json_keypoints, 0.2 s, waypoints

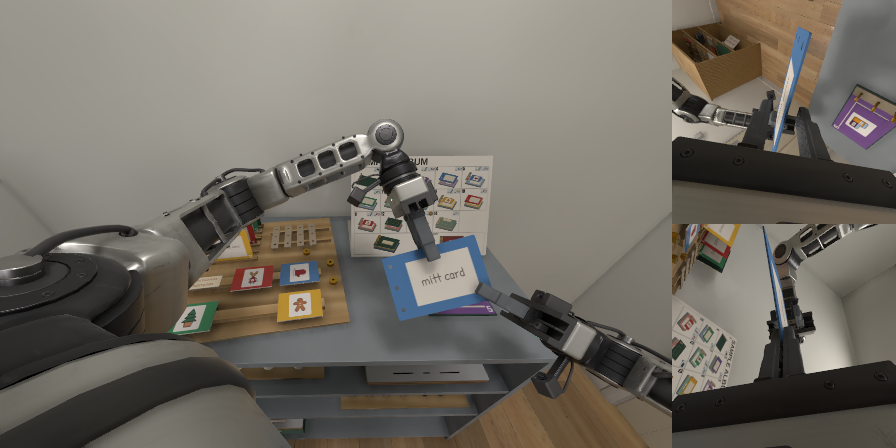R 441 2 191, -22 93 30, -68 -37 63, 1. L 425 99 233, -28 -66 -70, 69 37 -63, 30. Base. Camera 108 53 504, 63 49 -60, 62 -79 0
{"right": {"points": [467.4, -109.5, 154.7, 448.0, 5.7, 184.3, 433.4, -2.2, 197.8]}, "left": {"points": [458.4, 178.8, 316.2, 442.4, 108.7, 216.9, 408.0, 90.0, 248.4]}, "base": [0.0, 0.0, 0.000]}

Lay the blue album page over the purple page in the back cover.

{"right": {"points": [467.4, -109.4, 154.8, 447.8, 5.6, 184.6, 433.9, -1.9, 197.5]}, "left": {"points": [458.7, 181.6, 318.3, 442.8, 111.5, 219.0, 408.4, 92.8, 250.3]}}
